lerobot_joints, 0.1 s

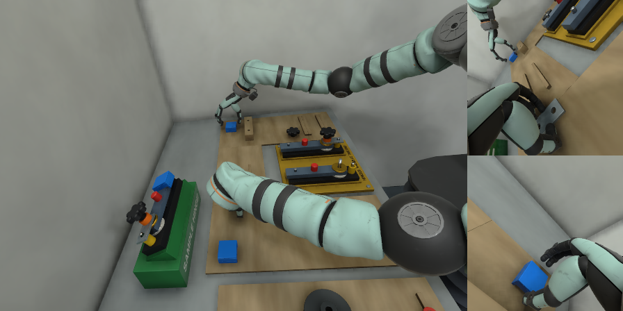R joints 41 46 3 63 66 -77 14, 616 -494 35, 0 0 -100, 100 -5 0, 54, tips 13 6 105, 20 72 105, 5 73 105. L joints 80 3 -57 31 111 -66 -44, 582 -104 -3, 5 0 -100, -2 100 0, 12, tips 14 -22 90, 14 -56 91, 5 -37 57. Torso joints 221. Base. Camera 533 331 501, 9 -79 -60, -99 -2 -11
{"right_j1.pos": 40.5, "right_j2.pos": 46.4, "right_j3.pos": 3.2, "right_j4.pos": 62.8, "right_j5.pos": 66.4, "right_j6.pos": -77.4, "right_j7.pos": 14.1, "right_grip.pos": 66, "right_thumb_x.pos": 13.0, "right_thumb_y.pos": 6.4, "right_thumb_z.pos": 104.6, "right_index_x.pos": 19.8, "right_index_y.pos": 72.4, "right_index_z.pos": 105.3, "right_middle_x.pos": 5.5, "right_middle_y.pos": 72.6, "right_middle_z.pos": 105.2, "left_j1.pos": 79.9, "left_j2.pos": 3.5, "left_j3.pos": -57.5, "left_j4.pos": 30.5, "left_j5.pos": 111.0, "left_j6.pos": -65.7, "left_j7.pos": -43.7, "left_grip.pos": 15, "left_thumb_x.pos": 14.1, "left_thumb_y.pos": -21.7, "left_thumb_z.pos": 90.3, "left_index_x.pos": 14.5, "left_index_y.pos": -56.0, "left_index_z.pos": 90.7, "left_middle_x.pos": 5.3, "left_middle_y.pos": -36.7, "left_middle_z.pos": 56.6, "t1.pos": 220.9, "forward.pos": 0.0, "left.pos": 0.0, "turn_left.pos": 0.0}

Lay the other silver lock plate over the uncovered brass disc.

{"right_j1.pos": 40.2, "right_j2.pos": 45.8, "right_j3.pos": 3.0, "right_j4.pos": 61.8, "right_j5.pos": 65.8, "right_j6.pos": -75.8, "right_j7.pos": 12.9, "right_grip.pos": 67, "right_thumb_x.pos": 13.1, "right_thumb_y.pos": 6.1, "right_thumb_z.pos": 104.6, "right_index_x.pos": 19.8, "right_index_y.pos": 72.3, "right_index_z.pos": 105.3, "right_middle_x.pos": 5.5, "right_middle_y.pos": 72.5, "right_middle_z.pos": 105.3, "left_j1.pos": 79.8, "left_j2.pos": 3.2, "left_j3.pos": -57.5, "left_j4.pos": 30.0, "left_j5.pos": 110.9, "left_j6.pos": -65.6, "left_j7.pos": -44.1, "left_grip.pos": 0, "left_thumb_x.pos": 14.8, "left_thumb_y.pos": -28.7, "left_thumb_z.pos": 87.4, "left_index_x.pos": 15.5, "left_index_y.pos": -47.3, "left_index_z.pos": 88.1, "left_middle_x.pos": 5.3, "left_middle_y.pos": -36.7, "left_middle_z.pos": 54.9, "t1.pos": 220.7, "forward.pos": 0.0, "left.pos": -0.1, "turn_left.pos": 0.0}
